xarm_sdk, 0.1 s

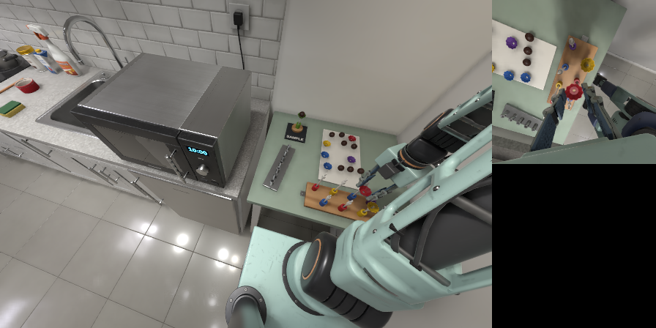R 331 -166 186, 0 0 -100, -81 -59 0, 38. Camera -15 155 722, 51 15 -85, 29 -96 0
arm.set_servo_cartesian([331.4, -166.0, 185.6, 180.0, 0.0, -53.6])
arm.set_gripper_position(236)

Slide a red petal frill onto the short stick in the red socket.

arm.set_servo_cartesian([323.2, -165.4, 167.7, 179.7, 0.3, -53.7])
arm.set_gripper_position(219)
